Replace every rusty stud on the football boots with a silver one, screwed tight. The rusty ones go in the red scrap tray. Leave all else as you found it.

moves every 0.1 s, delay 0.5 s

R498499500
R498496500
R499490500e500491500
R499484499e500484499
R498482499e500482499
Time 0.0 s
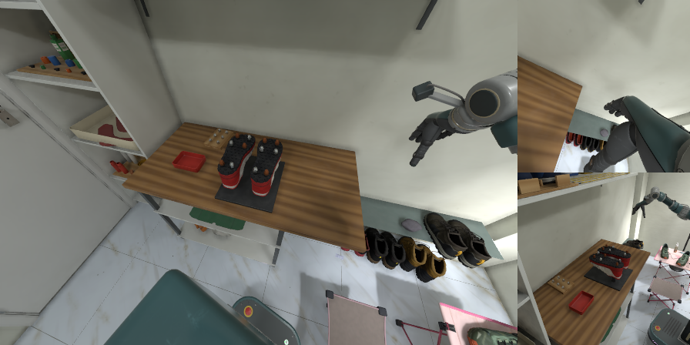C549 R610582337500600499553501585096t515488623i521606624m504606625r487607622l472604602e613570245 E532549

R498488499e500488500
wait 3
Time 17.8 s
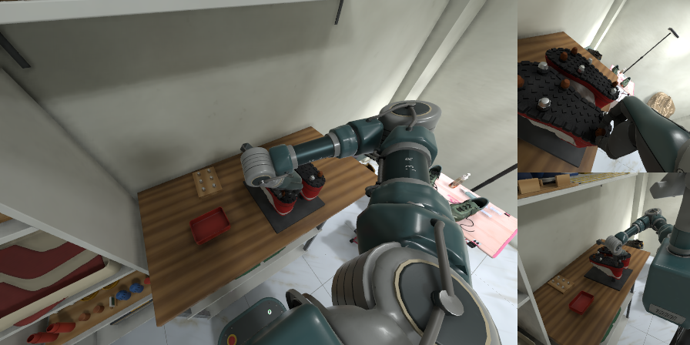C549 R523624332500600500587500549004t512532624i517556625m507545562r490543556l478542551e578556325 E470549

R499499500501506500500i499501500e497493502
R499499499500513500500t500500499i499502499
R499500499500530500500t500499499i499503499
R499500499500546500500t501495500i499509500m500500502r500499502l500499501
R498500499500554500500t503495500m500497504r500498504l501497503
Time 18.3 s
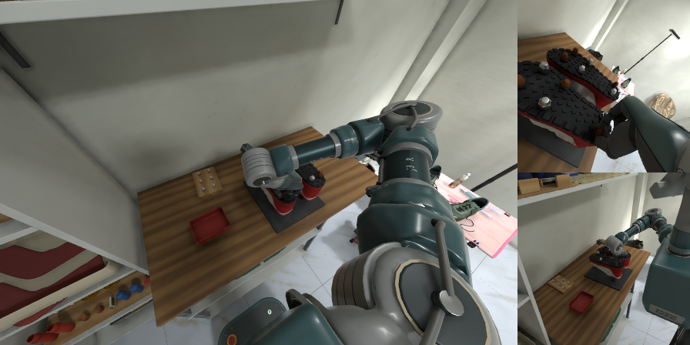C549 R523624332500600500587500549006t513530624i517557626m507545562r490543556l478542551e578556325 E470549

R499499498500555500500t503498500m500500505r500499503l500499504
R499499498500555500500t502501500m500499507r500499506l500499503
R499499498500555500500m500500506l500501504
R499500498500555500500m500501504r500499505l501499504
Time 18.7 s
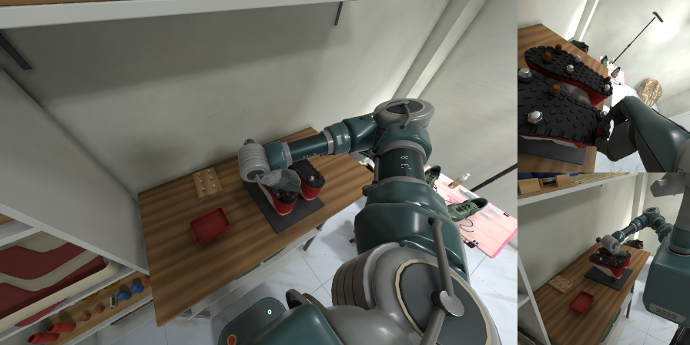C549 R523625332500600500597500522010t512527624i516560625m507545562r490543556l478542551e575556326 E470549

R499500499501555500500m500500502r500500502
R499499499501555501500t500501500m499500502r500500502l501499502
R500499499501554501500r500500501
R500499499500554501500i499500500m500500502l500500501
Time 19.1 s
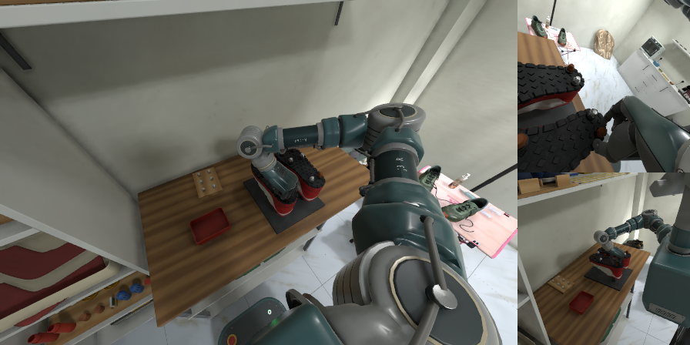C549 R522625332501600500585499448016t515525624i516567625m507543570r490541562l478540555e574559327 E470549

R500500498500555500500m500500501
R500500498500555500500
R500500498501555500500
R500500498501555500500
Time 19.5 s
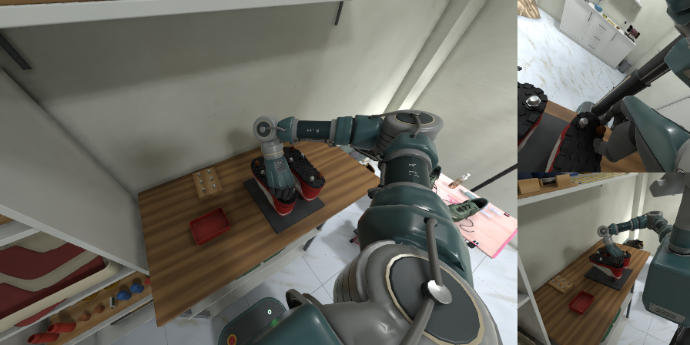C549 R522625332500600500525500403015t515526624i516567625m506543573r490540566l479539559e580560323 E470549

R500500498501548501500
R500500498501529501500
hold
hold
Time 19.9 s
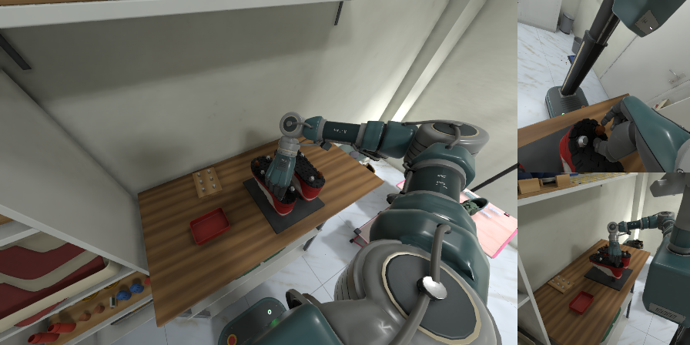C549 R522625332501600499451500413014t515526624i515568625m506543574r490540566l479539560e593560313 E470549

hold
R500499498500500500500
R500499498
R500499498500498500500t500503500i500496500
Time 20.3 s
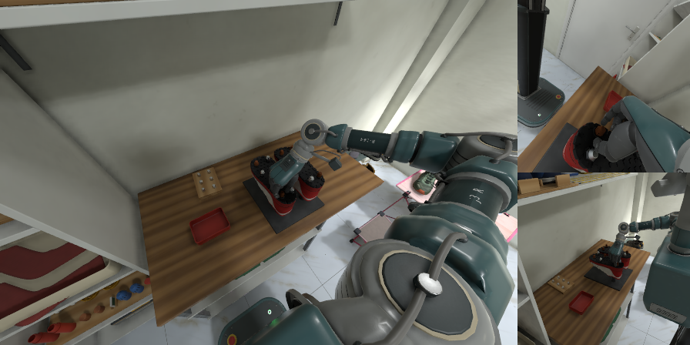C549 R522625332500600500413500451014t515526624i515568625m506543574r490540566l479539560e604559301 E470549

R499500497500490500500t500504500i500495500
R499500497500485500500i500494500
R499500497500486500500t500503500i501494500
R500500498501491500500t500503500i501494500
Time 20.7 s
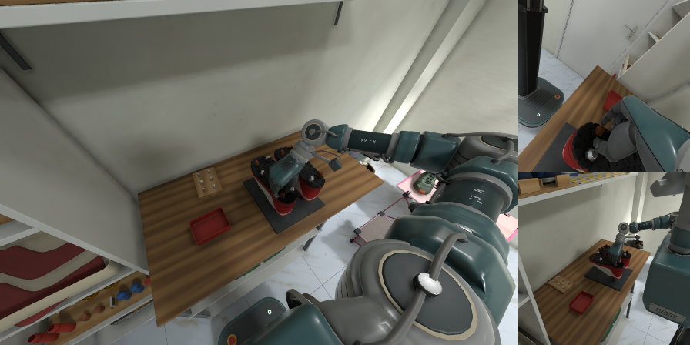C549 R522625332500600500413500451014t515526624i515568625m506543574r490540566l479539560e604559301 E470549

R500500498501495500500i501494500
R500500498500496500500t500501500i500497499
R500500498500494500500t500506498i501491496m500500499r500500498l500500499
R500500499500489500500t501513496i502486494m500500497r500500497l501500497
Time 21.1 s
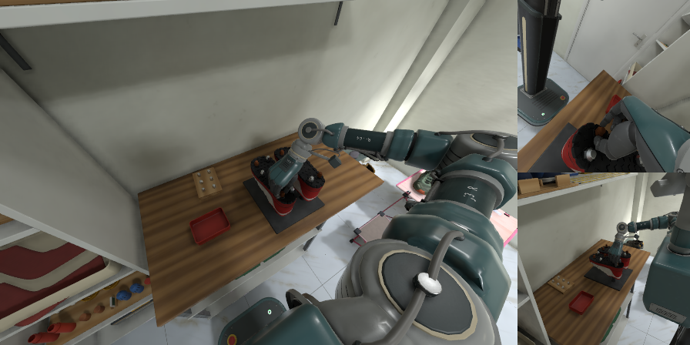C549 R522625332500600499420500440008t515530624i515562626m506543574r490540566l479539560e603559303 E470549

R500499499500481499500t502515495i503484494r500500497
R500499499500471499500i503484494m500500497r500500497l501501497
R500499499500459500500m500500497r500500497
R500499498500451500500t501514496m500500497r500500497l500500498
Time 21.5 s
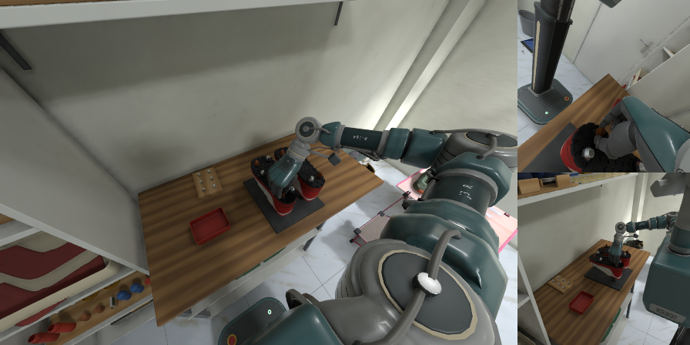C549 R522625332500600500425500433006t515531624i516560626m506543574r490540566l479539560e601559305 E470549

R500499498500447500500m500500497r500500497l500500498e468502527
R500499499500446499500
R499498499500446499500m500500497r500501497l500501498
R499499499500446500500
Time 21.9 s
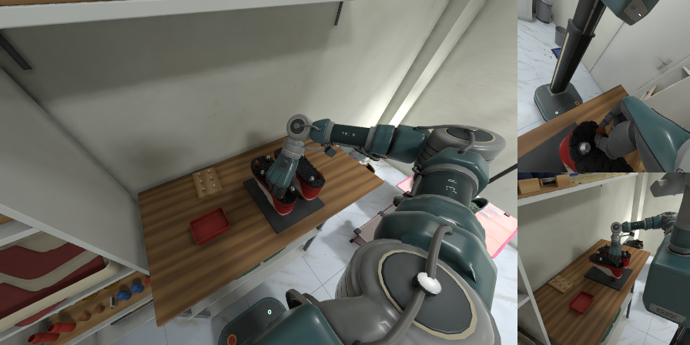C549 R522625331500600500450500414004t515533624i516559625m506544571r490540562l479540556e597561309 E470549

R499499499500446500500m500500497l500501498e476489515
R499499498501446500500m500500497r499501499
R499498499501446499500
R500499499500446500500
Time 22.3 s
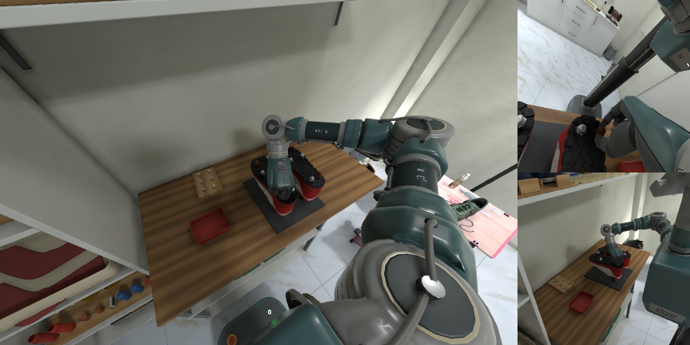C549 R522625331500600500521500402004t515533624i516559625m506544567r490540559l479540554e585562320 E470549

R500499499500446500500m500501499r500501499l500501499
R500499498500446500500
R500499498500446500500
R500499498500452500500
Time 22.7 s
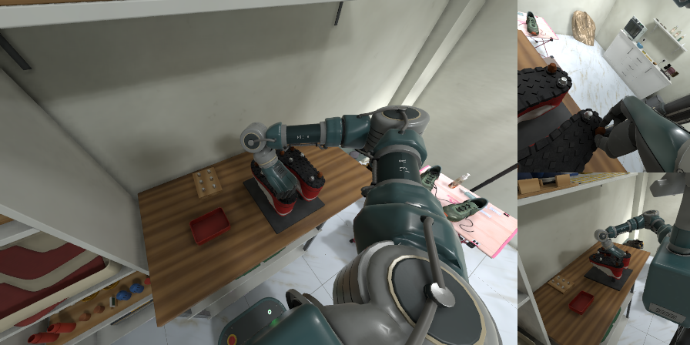C549 R522625331500600500582500443004t515533624i516559625m506544564r490541557l478541551e575560326 E470549

R500499498501471500500
hold
R499499499500499500500
hold
